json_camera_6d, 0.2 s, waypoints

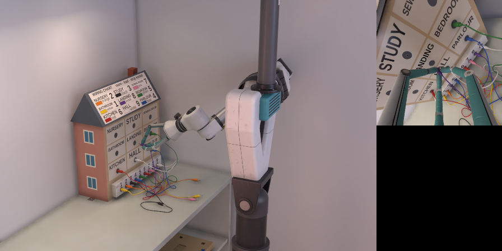R -183 82 2278, -74 39 55, 49 87 4, 9, tips 0 -12 198, 9 5 199, -9 5 199. Base. Camera 1011, -1 -94 -33
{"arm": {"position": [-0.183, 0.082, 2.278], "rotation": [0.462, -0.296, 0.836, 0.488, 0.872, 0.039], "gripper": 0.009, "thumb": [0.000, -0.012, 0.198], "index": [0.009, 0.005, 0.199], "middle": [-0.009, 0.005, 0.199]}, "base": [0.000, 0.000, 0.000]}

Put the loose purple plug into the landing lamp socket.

{"arm": {"position": [-0.185, 0.080, 2.279], "rotation": [0.454, -0.301, 0.839, 0.527, 0.850, 0.020], "gripper": 0.000, "thumb": [0.000, -0.007, 0.197], "index": [-0.009, -0.001, 0.192], "middle": [0.008, 0.000, 0.193]}, "base": [0.000, 0.000, 0.000]}
